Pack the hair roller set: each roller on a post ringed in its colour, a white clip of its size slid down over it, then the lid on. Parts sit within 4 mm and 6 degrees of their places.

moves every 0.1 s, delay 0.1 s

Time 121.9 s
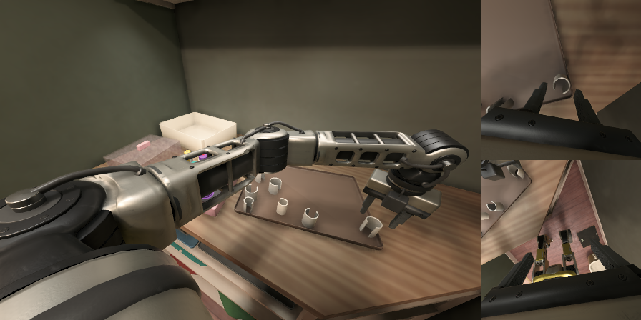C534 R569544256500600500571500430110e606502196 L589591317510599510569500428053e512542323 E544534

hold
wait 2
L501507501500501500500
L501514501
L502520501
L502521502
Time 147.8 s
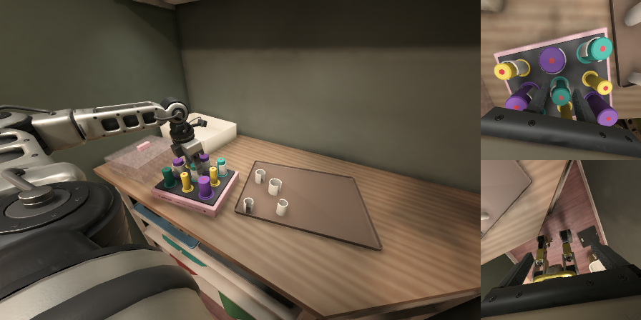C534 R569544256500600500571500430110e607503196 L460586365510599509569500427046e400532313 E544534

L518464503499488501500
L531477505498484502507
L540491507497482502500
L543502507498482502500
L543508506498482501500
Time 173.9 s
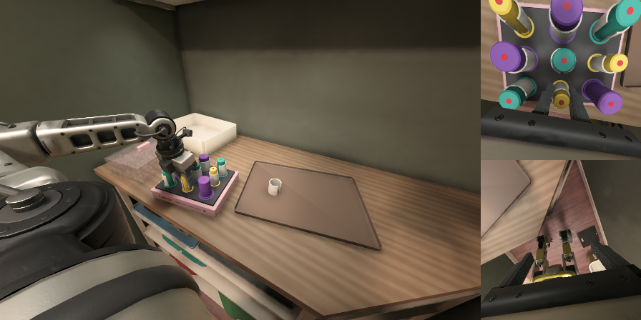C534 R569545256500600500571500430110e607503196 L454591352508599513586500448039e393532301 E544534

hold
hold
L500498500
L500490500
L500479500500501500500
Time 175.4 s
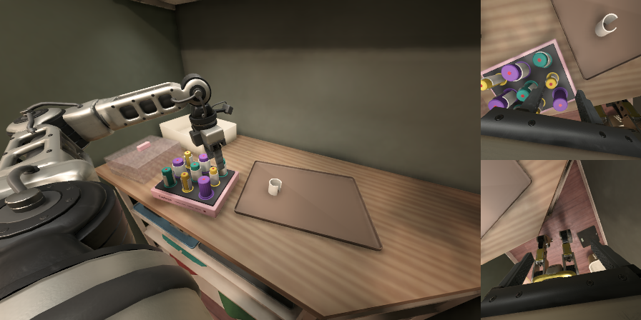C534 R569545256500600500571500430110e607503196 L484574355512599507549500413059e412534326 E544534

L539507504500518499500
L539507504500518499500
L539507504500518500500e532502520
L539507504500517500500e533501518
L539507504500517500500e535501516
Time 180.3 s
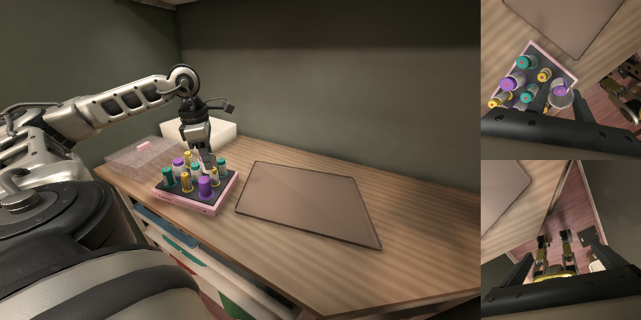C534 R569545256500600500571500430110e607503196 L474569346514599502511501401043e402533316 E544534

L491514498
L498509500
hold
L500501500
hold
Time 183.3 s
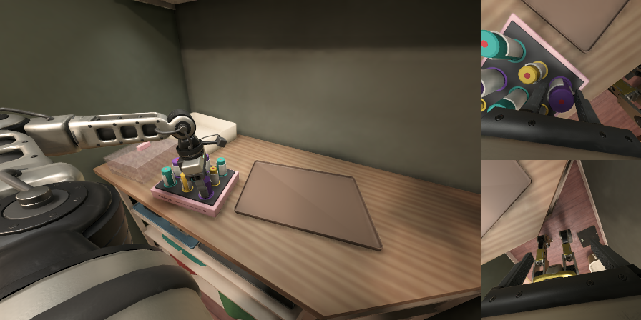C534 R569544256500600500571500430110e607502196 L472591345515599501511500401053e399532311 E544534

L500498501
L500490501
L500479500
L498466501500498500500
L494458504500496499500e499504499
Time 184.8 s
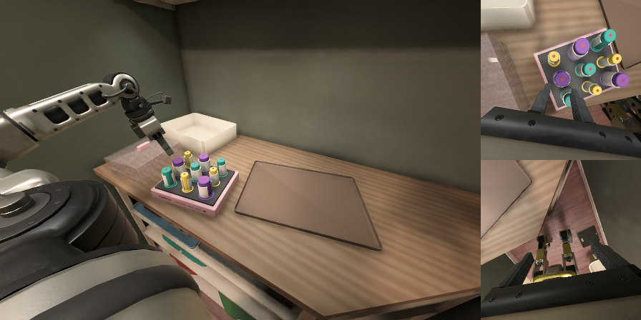C534 R569545256500600500571500430110e607503196 L434571373524595519564499423038e391534298 E544534

L460502529504482497500
L459503529504482497500
L458503529504483497500e502502506
L459502530504483498500e504503510
L459502530505484498500e504504512
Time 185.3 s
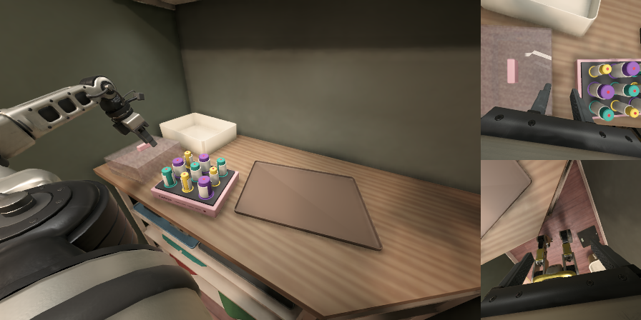C534 R569545256500600500571500430110e607503196 L411572389521592533585499448038e392534300 E544534

L459504529504486499500
L463507526503491500500
L471510522502496500500
L482510514501498500500
L492509507
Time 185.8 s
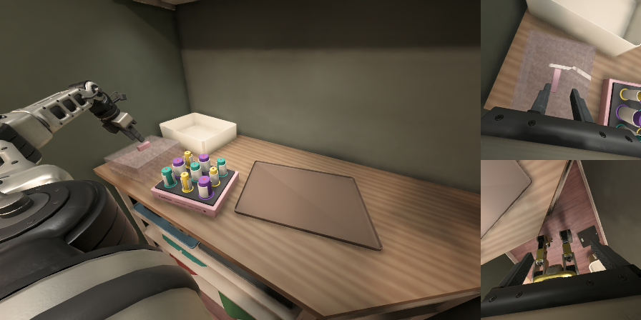C534 R569545256500600500571500430110e607503196 L393576401517590540592499462038e397535309 E544534

L498505502
hold
hold
L500500500
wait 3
L501506505
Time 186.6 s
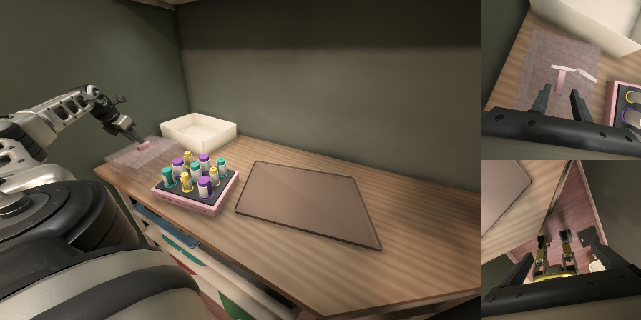C534 R569545256500600500571500430110e607503196 L392577402517590540592500462038e397535309 E544534

L502512510
L503516511
L503518510500499501500
L501514507
L501509505
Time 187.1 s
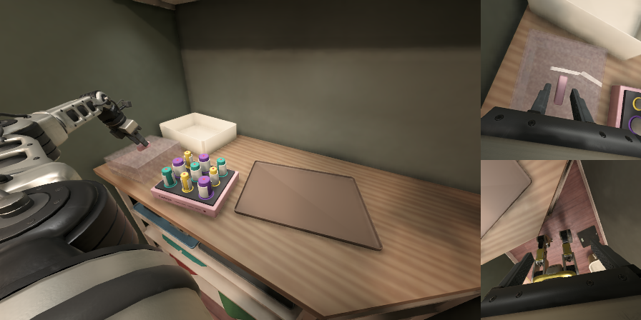C534 R569545256500600500571500430110e607503196 L394585407516590540593500462038e401535314 E544534

hold
L501502501
hold
L500500500500500500472
hold
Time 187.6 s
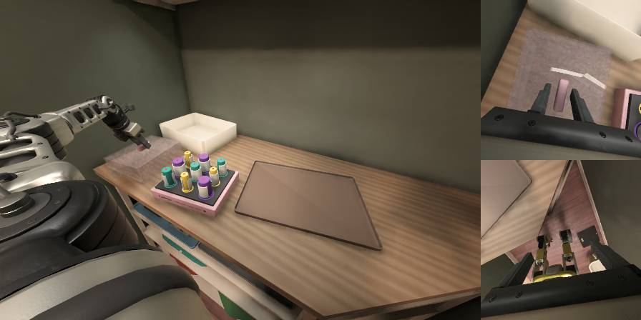C534 R569545256500600500571500430110e607503196 L394587408516590540593500463038e401535315 E544534

hold
hold
L500494500
L500485499500500500493
L501471500
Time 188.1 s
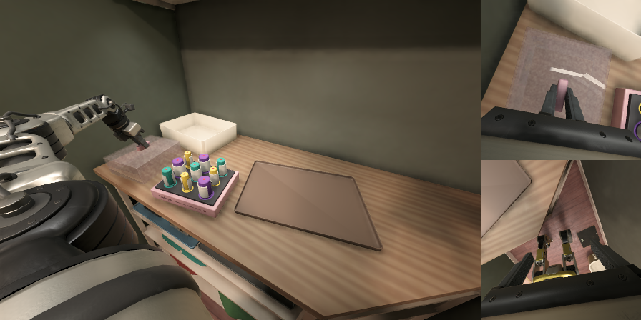C534 R569545256500600500571500430110e607503196 L394585407516590540593500463017e402535315 E544534

L501456500
L502448499
L502446498
L510452495501504499500
L520463490501509499500
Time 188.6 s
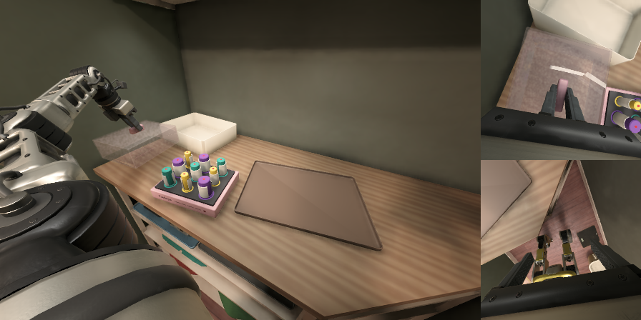C534 R569545256500600500571500430110e607503196 L394563407516590540593500463017e404533318 E544534

L525475486501514500500e496502497
L525486484500517500500e495504495
L525494485500518500500e495503495
L525497486500518500500
L524498485500518500500
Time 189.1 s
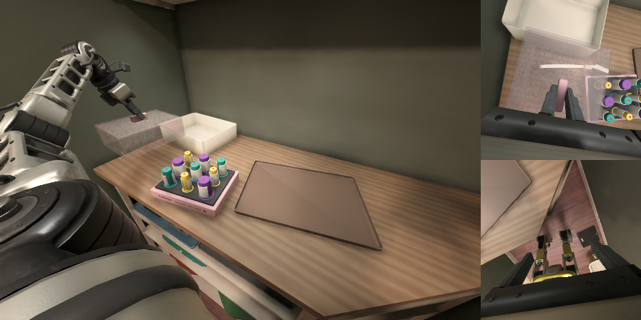C534 R569544256500600500571500430110e607503196 L408552399527590534578500437017e402534316 E544534

L524499485500518499500
L524499485500518499500
L523498485500518500500
L523498485500518500500
L524498485500518500500
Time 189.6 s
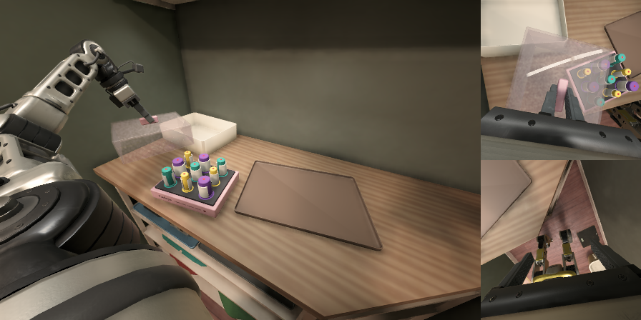C534 R569545256500600500571500430110e607503196 L421552391537590522551500414017e401534314 E544534

L523498485500517500500
L523498484500517500500
L522499484500518500500
L522499485500518500500
L523498485500518500500
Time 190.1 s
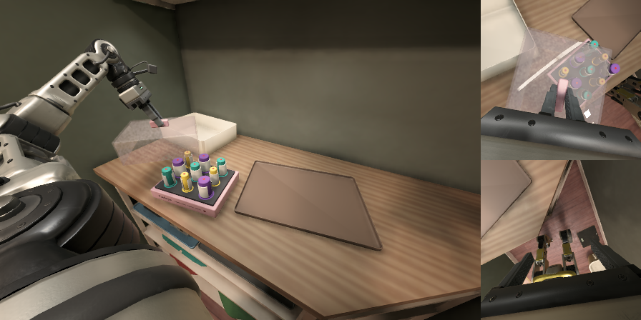C534 R569545256500600500571500430110e607503196 L434552383542590508519500402017e401534314 E544534

L523498484500518500500
L522498484500517500500
L521498485500517500500
L522498485500518499500
L524499484500518499500
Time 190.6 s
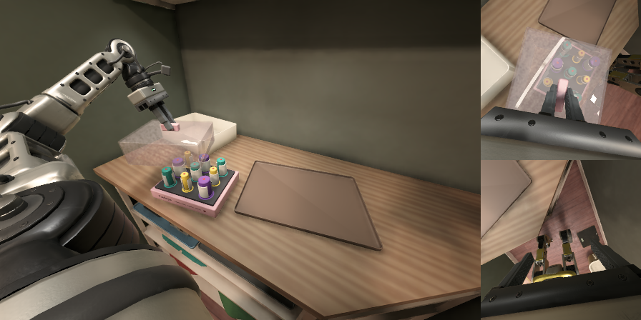C534 R569545256500600500571500430110e607503196 L446552374543590493485500401017e402534316 E544534

L526500482500515500500
L528502481500510500500
L524504485500506500500
L515505491e499503501
L507504496e499503500
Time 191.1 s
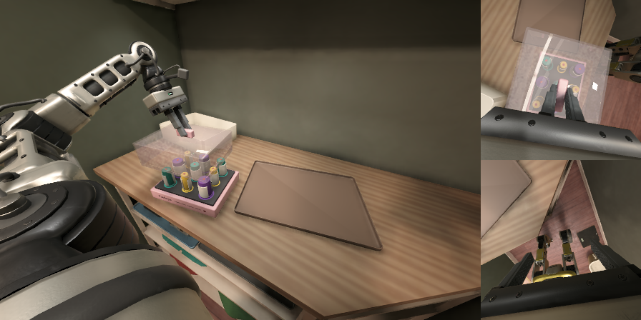C534 R569545256500600500571500430110e607503196 L459554365540590484464500407017e403534317 E544534

L502501498e499501500
Le500500500
hold
hold
hold
L500498500
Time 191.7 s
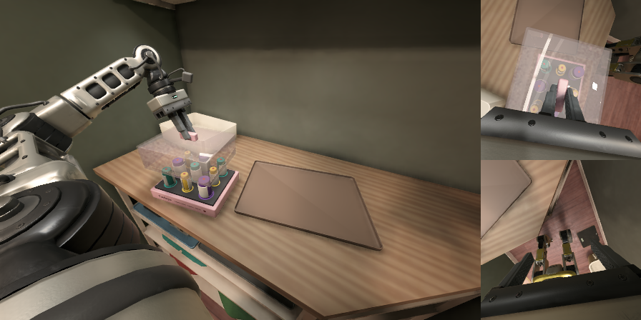C534 R569544256500600500571500430110e607503196 L461555364540590484464500407017e403534317 E544534

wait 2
L500506499499499499500
L501514499
L500519499
L500521499
L499523500
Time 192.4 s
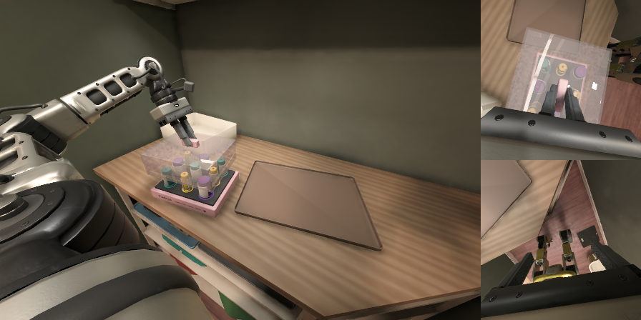C534 R569544256500600500571500430110e607503196 L461563364541590484465500406017e401534314 E544534

L499524500
L500521500
L500516500
L500511500
L500509499
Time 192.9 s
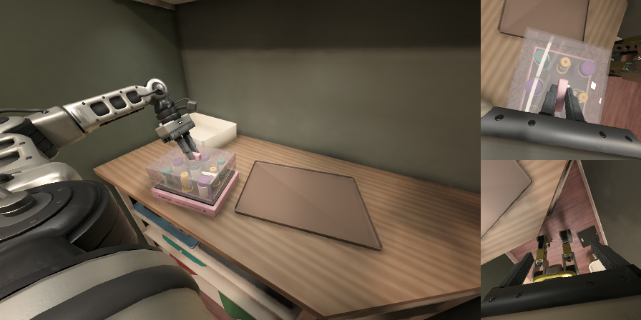C534 R569544256500600500571500430110e607503196 L461575364541590484465500406017e400534313 E544534

L500508499
L499507500
L499505500499500499500
hold
hold
L499502500
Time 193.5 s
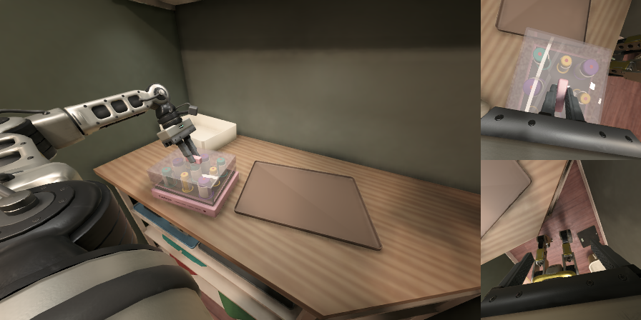C534 R569545256500600500571500430110e607503196 L461576365541590485465500406017e399534313 E544534

L499501500499500499513
L499500500
hold
hold
L500499500
L497493501
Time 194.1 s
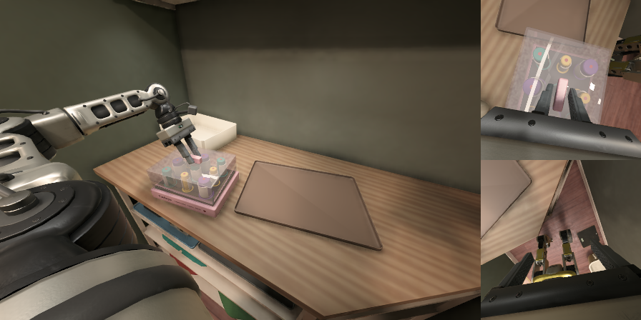C534 R569544256500600500571500430110e607503196 L461576364542589484465500406030e399534312 E544534

L493484502500500500540
L488474504500500500540e500502502
L484468503500500500529e501503502
L480466495e498503497
L477469484
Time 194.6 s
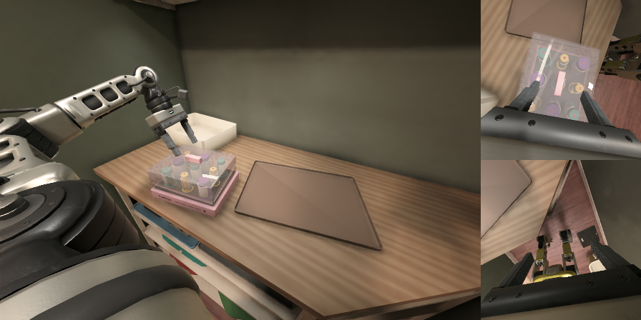C534 R569545256500600500571500430110e607503196 L455564365542589484465500406080e400535313 E544534

L478476475
L481484472
L486491477e489497481
Re499498500 L492494485e492492485
L496497493e496494492
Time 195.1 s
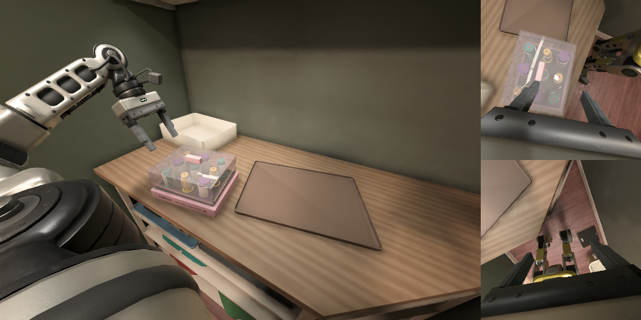C534 R569545256500600500571500430110e607502196 L444554353542589485465500406080e393534302 E544534

Le500497499
hold
hold
hold
hold
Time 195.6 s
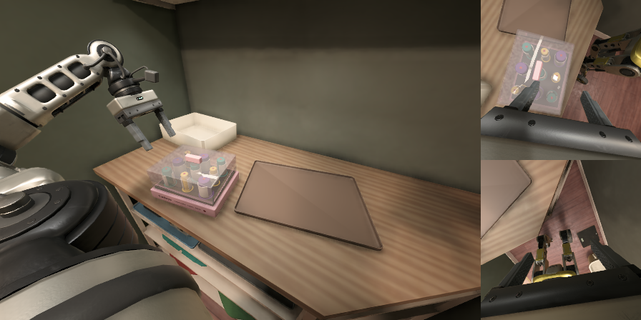C534 R569544256500600500571500430110e606502196 L444553352542589484465500406080e393533301 E544534

hold
hold
hold
hold
hold
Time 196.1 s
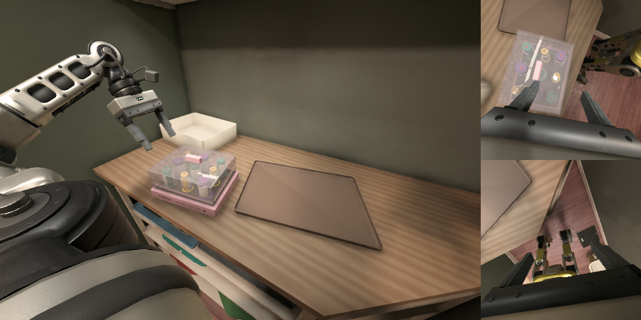C534 R569544256500600500571500430110e606502196 L444553352542589484465500406080e393533301 E544534

done
